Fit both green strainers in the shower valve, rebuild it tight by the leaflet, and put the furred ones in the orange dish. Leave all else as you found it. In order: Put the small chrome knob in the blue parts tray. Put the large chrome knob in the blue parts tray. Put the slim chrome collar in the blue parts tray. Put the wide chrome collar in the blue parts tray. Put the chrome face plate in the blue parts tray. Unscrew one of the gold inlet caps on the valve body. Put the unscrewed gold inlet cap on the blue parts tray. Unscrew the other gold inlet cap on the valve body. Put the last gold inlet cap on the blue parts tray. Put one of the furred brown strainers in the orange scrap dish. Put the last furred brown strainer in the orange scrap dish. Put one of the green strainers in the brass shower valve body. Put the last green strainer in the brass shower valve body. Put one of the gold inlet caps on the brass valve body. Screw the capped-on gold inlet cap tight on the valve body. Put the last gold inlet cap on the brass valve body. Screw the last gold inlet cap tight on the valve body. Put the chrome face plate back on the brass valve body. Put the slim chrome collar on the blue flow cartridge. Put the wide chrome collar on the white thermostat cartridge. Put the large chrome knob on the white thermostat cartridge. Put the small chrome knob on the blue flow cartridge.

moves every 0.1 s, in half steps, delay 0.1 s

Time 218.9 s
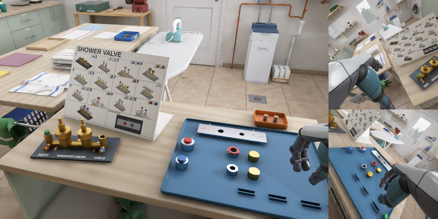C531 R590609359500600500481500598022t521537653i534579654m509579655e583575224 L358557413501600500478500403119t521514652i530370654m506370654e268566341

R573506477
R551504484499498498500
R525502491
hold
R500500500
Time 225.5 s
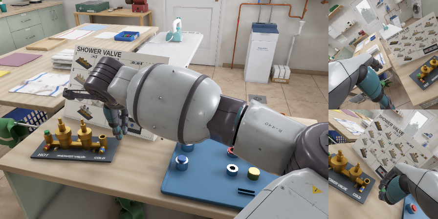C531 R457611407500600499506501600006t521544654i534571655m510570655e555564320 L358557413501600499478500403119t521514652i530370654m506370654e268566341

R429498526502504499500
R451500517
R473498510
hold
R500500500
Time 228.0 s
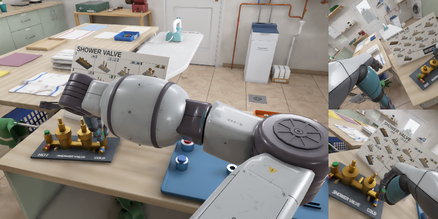C531 R446617411498600509509491599007t521543654i534571655m509570654e549568327 L358557413501600500478500403119t521514652i530370654m506370654e268566341

Rt500499500i500501500m500502500
R500498500t500499500i500501500
R500496500t500497500i500503500m500504500
R502488499t500494500i499507500m500508500
R503470498t500492499i500509499m500510500
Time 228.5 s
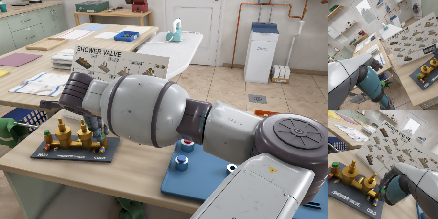C531 R446616411498600509509491599015t521539654i534575655m509575654e549568327 L358557413501600500478500403119t521514652i530370654m506370654e268566341

R512454500t500491499i500510499m500510500
R547462496500502500500t500492499i500508500m500508500e526482469
R587480492t500495500e550494442
R611494488497504499500e563500424
R616500488496506500500e557506426
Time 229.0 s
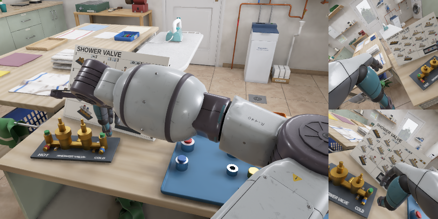C531 R461609410498600509510492599037t521529653i533586655m509587654e558566316 L358557413501600499478500403119t521514652i530370654m506370654e268566341

R613502487497506499500e555506422
R612508485497506499500e550512423
R612500490497506499500e546508423
R614504489496508500500e541510426
R612504490497508499500e534506431
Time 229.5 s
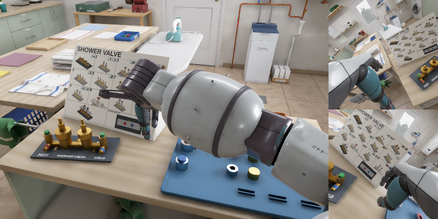C531 R494610407498600506517495598037t521529653i533586655m509587654e571568297 L358557413501600500478500403119t521514652i530370654m506370654e268566341

R612504490497506499500e529506434
R611504488497506499500e528506432
R613504487497508499500
R614502489497508499500
R614504489497506499500
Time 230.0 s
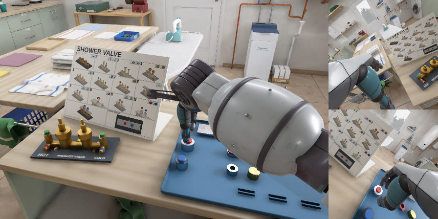C531 R524611404499600503523497597037t521529653i533586655m509587654e578570279 L358557413501600500478500403119t521514652i530370654m506370654e268566341

R612504490497506499500e517504444
R611504488497508499500e511500455
R613502487499508498500e509502459
R611502488499506498500e508504461
R607504489497506499500e507506467
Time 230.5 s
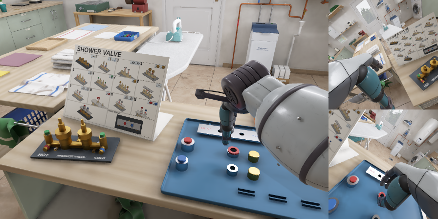C531 R550611402499600502528499596037t521529653i533586655m509587654e581571267 L358557413501600500478500403119t521514652i530370654m506370654e268566341

R598504490497506499500e505504478
R577500494499506498500e503500479
R555502493
R528500496
hold
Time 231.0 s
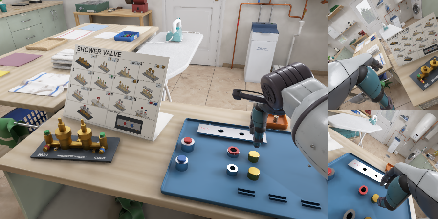C531 R568612400500600500531500595037t521529653i533586655m509587654e582572262 L358557412501600500478500403119t521514652i530370654m506370654e268566341

hold
hold
R498526497
R497554495
R497574495
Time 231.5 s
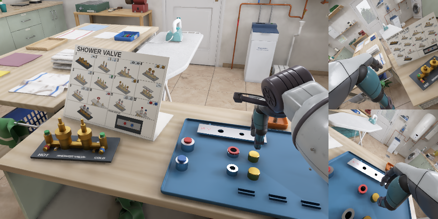C531 R568617400500600500531500595037t521529653i533586655m509587654e583573262 L358557413501600500478500403119t521514652i530370654m506370654e268566341

R499574498
R499560498
R499538498
R499516498500500500500
R500506500
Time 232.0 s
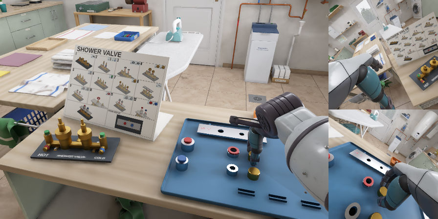C531 R568630399500600500531500595037t521529653i533586655m509587654e583577261 L358557413501600500478500403119t521514652i530370654m506370654e268566341

hold
hold
Rt500503500i500499500m500499500
Rt500507500i500495500m500495500
hold
R500500500i500495500m500495500
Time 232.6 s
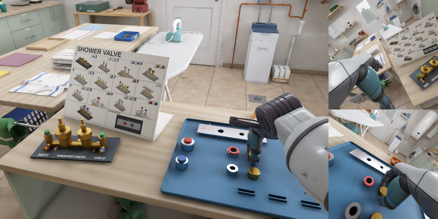C531 R568630400500600500532500595029t521534653i533583655m509583654e583577261 L358557413501600500478500403119t521514652i530370654m506370654e268566341

Rt500504500i500495500m500495500
Rt500499500i500495500m500495500
Rt501505499i500498499m500498499
Rt502516496i499494498m499494498
Rt503528491i498490496m499490495
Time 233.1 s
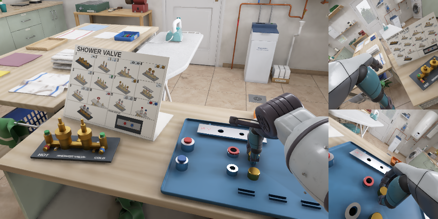C531 R568630400500600500532500595024t521535653i534579654m509580654e583577261 L358557413501600500478500403119t521514652i530370654m506370654e268566341

Rt503529490i498487496m499488495
R500498500t503528490i498486495m499487494
R500492500i498485496
R500480500t502527491e501488497
R500464500m500487495
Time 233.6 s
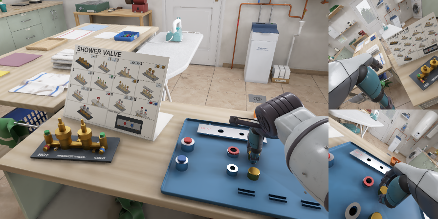C531 R568628400500600500531500595021t522538653i533579655m508579654e583576261 L358557413501600500478500403119t521514652i530370654m506370654e268566341

R500454500
R500466500
hold
hold
hold
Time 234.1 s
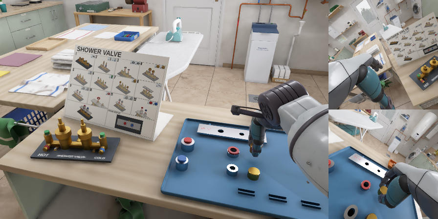C531 R568622399500600500531500595021t521538653i534579655m509579654e583574261 L358557413501600500478500403119t521514652i530370654m506370654e268566341

hold
R487480501
R469462503
R436458508
R408470512e494486532
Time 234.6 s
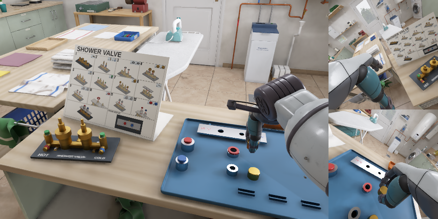C531 R559616400500600500532500595021t521538653i534579655m509579654e582573263 L358557413501600500478500403119t521514652i530370654m506370654e268566341

R391478515499492498500e493488540
R388480515499482498500e491488541
R387484513498478501500e489490545
R390480513499478503500e489488543
R389484512501478502500e486494549
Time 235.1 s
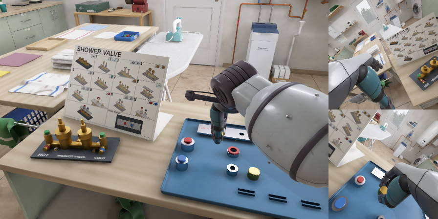C531 R530611403500600500516500599021t521538653i534579655m509579654e580570274 L358557412501600500478500403119t521514652i530370654m506370654e268566341

R390482513500478500500e484492553
R390482514500478500500e482490554
R390482514498478501500e478486559
R389484512498478501500e477488560
R390482514501480502500e472486563
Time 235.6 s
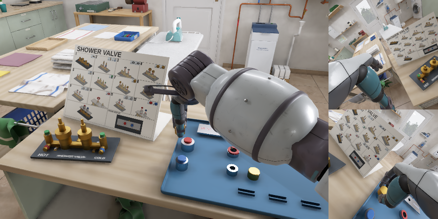C531 R503607406501600500498500600021t521538653i534579655m509579654e574567289 L358557413501600500478500403119t521514652i530370654m506370654e268566341

R390484513501480502500e471486562
R390480514501478502500e467488564
R389482512500478500500e464486566
R389482512498478501500e459488569
R388482515498478501500e454484570
